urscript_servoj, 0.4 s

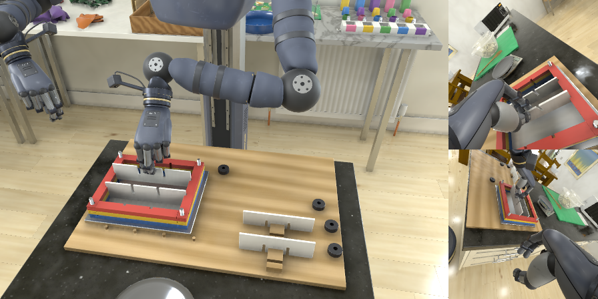R joints 21 62 -29 114 84 -64 -34, 441 -247 145, 0 1 -100, 42 91 1, 28, tips 14 25 124, 24 68 126, 7 68 125, -10 40 66, -22 39 59. L joints 43 23 -75 111 6 -100 89, 479 53 89, 7 0 -100, -95 -29 -7, 0, tips 15 -39 124, 25 -52 126, 6 -54 125, -10 -41 57, -21 -39 54. Torso joints 874. Base. Camera 994 454 635, -72 -30 -62, -37 93 -2
servoj([0.3728, 1.0807, -0.5148, 1.9876, 1.4643, -1.1102, -0.5915]) # right
rq_move(181) # right
set_thumb([0.014, 0.025, 0.124]) # right
set_index([0.024, 0.068, 0.126]) # right
set_middle([0.007, 0.068, 0.125]) # right
set_ring([-0.010, 0.040, 0.066]) # right
set_little([-0.022, 0.039, 0.059]) # right
servoj([0.7501, 0.4006, -1.3013, 1.9425, 0.1109, -1.7403, 1.5501]) # left
rq_move(255) # left
set_thumb([0.015, -0.039, 0.124]) # left
set_index([0.025, -0.052, 0.126]) # left
set_middle([0.006, -0.054, 0.125]) # left
set_ring([-0.010, -0.041, 0.057]) # left
set_little([-0.021, -0.039, 0.054]) # left
set_torso([0.874])
set_base([0.000, 0.000, 0.0000])

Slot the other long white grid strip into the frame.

set_thumb([0.015, 0.024, 0.124]) # right
set_little([-0.021, 0.039, 0.059]) # right
servoj([0.7330, 0.3995, -1.3113, 1.9171, 0.0912, -1.7112, 1.5577]) # left
set_thumb([0.018, -0.059, 0.115]) # left
set_index([0.021, -0.041, 0.121]) # left
set_middle([0.005, -0.045, 0.120]) # left
set_ring([-0.010, -0.041, 0.056]) # left
set_little([-0.020, -0.039, 0.055]) # left
set_base([0.000, 0.000, -0.0003])
